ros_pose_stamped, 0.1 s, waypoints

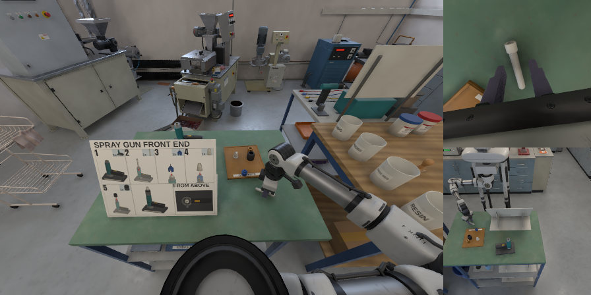R 575 -172 22, 0 1 -100, -93 38 1, 36. Base. Camera 251 3 594, 71 3 -70, 4 -100 0
pose: {position: {x: 0.5746, y: -0.1719, z: 0.0223}, orientation: {x: -0.558, y: 0.830, z: 0.004, w: 0.000}}
gripper: {position: 0.0359}
base: {forward: 0.0000, left: 0.0000, turn_left: 0.000}

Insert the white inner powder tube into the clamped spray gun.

pose: {position: {x: 0.5696, y: -0.1852, z: 0.0253}, orientation: {x: -0.551, y: 0.819, z: 0.093, w: 0.130}}
base: {forward: 0.0001, left: -0.0004, turn_left: 0.000}
